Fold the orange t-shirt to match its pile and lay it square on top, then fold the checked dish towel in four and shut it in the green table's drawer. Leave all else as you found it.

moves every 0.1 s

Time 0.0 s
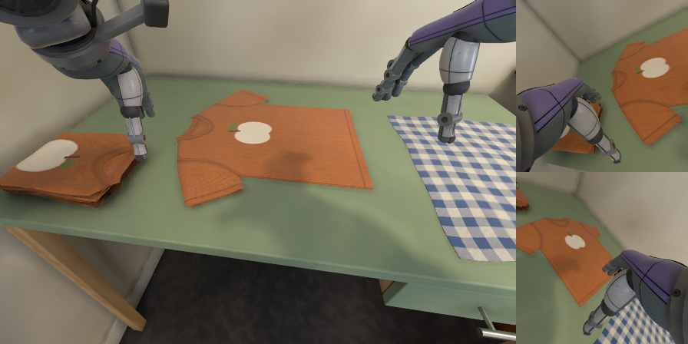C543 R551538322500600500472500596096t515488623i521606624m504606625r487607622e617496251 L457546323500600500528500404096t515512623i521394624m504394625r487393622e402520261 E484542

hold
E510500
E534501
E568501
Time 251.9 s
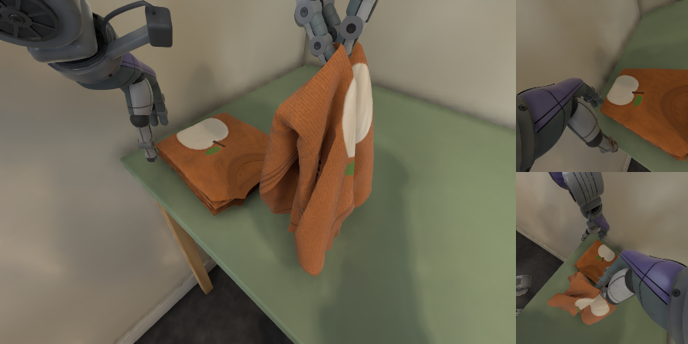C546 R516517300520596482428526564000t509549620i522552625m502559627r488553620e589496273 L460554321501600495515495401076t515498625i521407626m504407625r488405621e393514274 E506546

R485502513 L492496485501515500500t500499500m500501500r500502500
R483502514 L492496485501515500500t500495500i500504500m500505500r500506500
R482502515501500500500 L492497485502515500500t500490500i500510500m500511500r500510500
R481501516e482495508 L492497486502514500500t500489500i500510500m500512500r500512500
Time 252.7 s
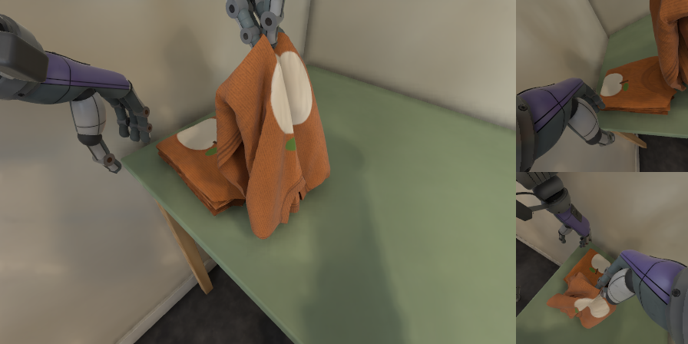C546 R501519313520597483428526564000t509549620i522552625m502559627r488553620e574495281 L454552311499600500480500402048t515485625i521422626m504423625r488423621e381519258 E506546

R482503516 L499499497500504500500
R481504516 Lt500494499i500505499m500502499
R481506516 L500500500t500499500i500501500m499500500
R481508516 Li500499500
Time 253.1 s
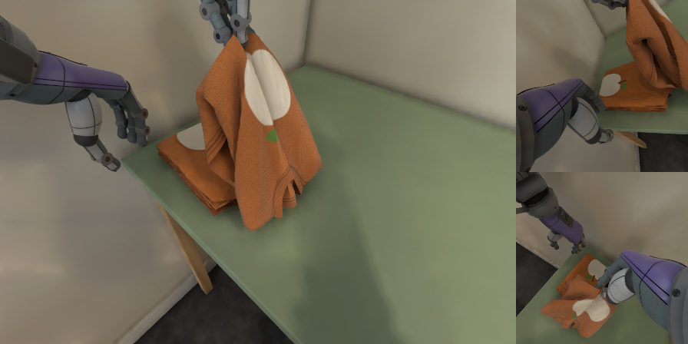C546 R493521320520596483428526564000t509549620i522552625m502559627r488553620e565495284 L454552310499600500477499403041t515481624i521426626m504425625r488424621e381520256 E506546

R481509516 Lm500499500
R481510516
R481511516e480503504
R481512516e478503504
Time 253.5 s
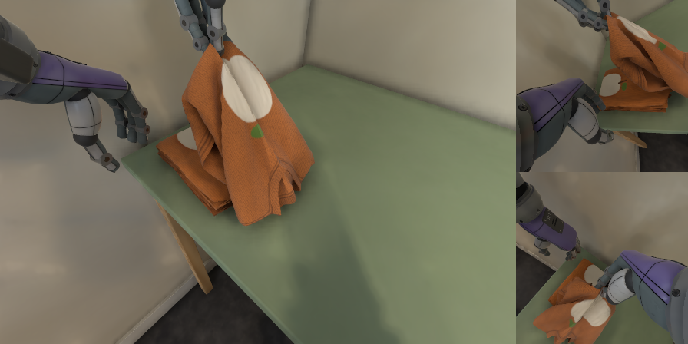C546 R485525326520596483428526564000t509549620i522552625m502559627r488553620e556497286 L454552310499600500477499403043t515482625i521424626m504424625r488424621e381519256 E506546

R481512516e478505504
R483513515e480507504
R484513515e481507503
R484515515501500501500e482508503
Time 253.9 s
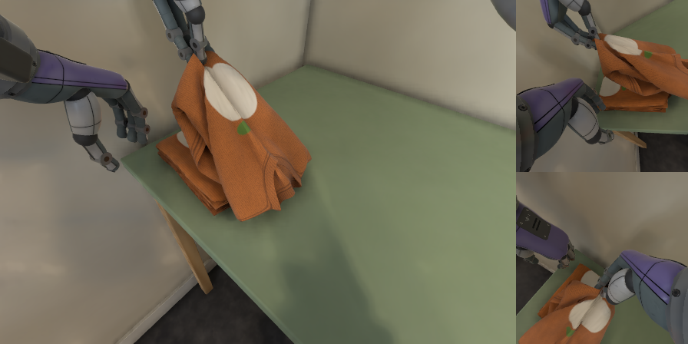C546 R478531333520597483428526564000t509549620i522552625m502559627r488553620e547499288 L454552310499600500477499403043t515482625i521424626m504424625r488424621e381519256 E506546

R484516514
R485517513501500502500
R486516512
R488516511502500501500
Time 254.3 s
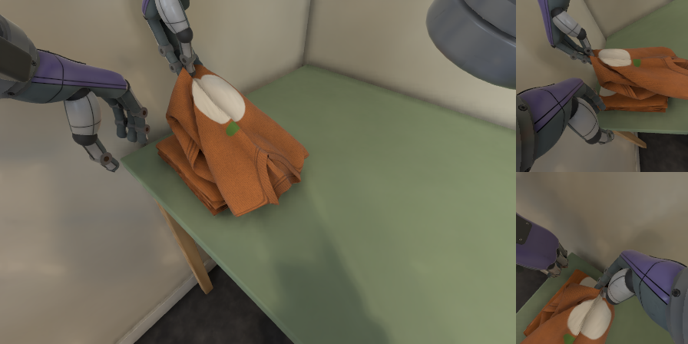C546 R472537338518597484427524564000t509549620i522552625m502559627r488553620e540503289 L454551310499600500477499403043t515482625i521424626m504424625r488424621e381519256 E506546

R491512508502500501500
R494509506
R497505504
hold
